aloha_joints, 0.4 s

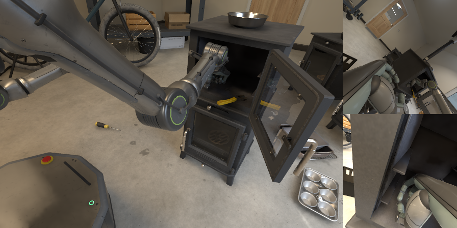R joints 35 15 70 22 -60 9, 812 -264 507, 9 21 -97, 100 -2 9, 0, tips 17 42 128, 26 66 130, 8 53 83, -12 49 74, -26 48 67. L joints 5 4 96 86 -52 14, 580 72 603, 0 -100 0, -100 0 1, 19, tips 20 -30 128, 20 -82 130, 7 -51 88, -12 -48 78, -26 -47 71. Torso joints 462. Camera 56 -580 921, 66 46 -59, 59 -81 3
[0.083, 0.075, 1.680, 1.495, -0.906, 0.243, 0.17, 0.020, -0.030, 0.128, 0.020, -0.082, 0.130, 0.007, -0.051, 0.088, -0.012, -0.048, 0.078, -0.026, -0.047, 0.071, 0.608, 0.255, 1.214, 0.376, -1.050, 0.156, 0.00, 0.017, 0.042, 0.128, 0.026, 0.066, 0.130, 0.008, 0.053, 0.083, -0.012, 0.049, 0.074, -0.026, 0.048, 0.067, 0.462]

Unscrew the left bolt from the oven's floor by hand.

[0.083, 0.075, 1.680, 1.495, -0.906, 0.243, 0.17, 0.020, -0.030, 0.128, 0.020, -0.082, 0.129, 0.007, -0.051, 0.088, -0.012, -0.048, 0.078, -0.026, -0.047, 0.070, 0.609, 0.255, 1.206, 0.377, -1.046, 0.152, 0.00, 0.010, 0.043, 0.128, 0.032, 0.066, 0.130, 0.008, 0.053, 0.083, -0.012, 0.049, 0.074, -0.025, 0.048, 0.067, 0.461]
